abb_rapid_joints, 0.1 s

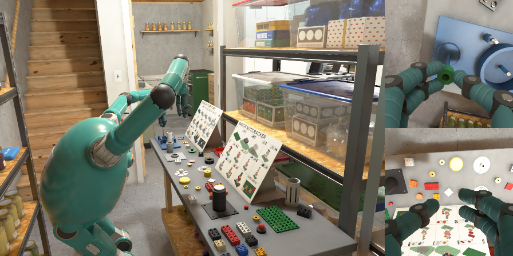R joints 160 62 -89 89 132 -107 -25, 424 -115 368, 0 0 -100, 0 100 0, 22, tips 0 -20 145, 12 19 146, -12 19 146. L joints 121 98 -106 53 -71 87 -101, 473 669 111, -1 4 -100, 18 -98 -4, 9, tips 0 13 145, 12 -15 147, -12 -13 146. Torso joints 383. Base. Camera 80 -1427 683, 27 92 -27, 96 -29 -3
T_ROB_R: MoveAbsJ [159.8,61.9,-89.1,88.7,132.2,-107.0,-25.2], vmax, fine, tool0;
T_ROB_R: g_MoveTo 22.2;
T_ROB_R: Set_thumb [0.0,-20.0,145.0];
T_ROB_R: Set_index [11.5,19.3,146.5];
T_ROB_R: Set_middle [-11.5,19.3,146.5];
T_ROB_L: MoveAbsJ [120.6,98.0,-105.6,53.5,-71.0,87.3,-100.9], vmax, fine, tool0;
T_ROB_L: g_MoveTo 9.2;
T_ROB_L: Set_thumb [0.0,12.6,145.2];
T_ROB_L: Set_index [11.5,-14.6,146.5];
T_ROB_L: Set_middle [-11.5,-12.8,146.0];
Set_torso [382.6];
Set_base [0.0,0.0,0.0];

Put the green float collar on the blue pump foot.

T_ROB_R: g_MoveTo 22.4;
T_ROB_R: Set_thumb [0.0,-20.3,145.1];
T_ROB_R: Set_index [11.5,19.7,146.6];
T_ROB_R: Set_middle [-11.5,19.7,146.6];
T_ROB_L: MoveAbsJ [120.6,98.6,-105.4,54.3,-71.0,86.7,-100.7], vmax, fine, tool0;
T_ROB_L: g_MoveTo 0.0;
T_ROB_L: Set_thumb [0.0,3.2,141.3];
T_ROB_L: Set_index [11.5,-4.9,142.8];
T_ROB_L: Set_middle [-11.5,-7.6,144.2];
Set_base [0.2,-0.2,0.0];
